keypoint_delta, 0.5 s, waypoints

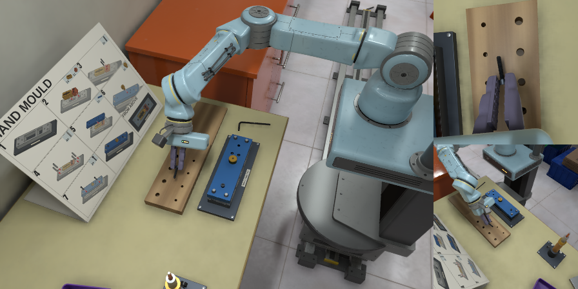R -109 728 511, -11 82 -56, -98 -1 19, 8. Camera 1520, 0 79 62, 100 1 0

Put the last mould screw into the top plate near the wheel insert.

R556464479478535582495526564
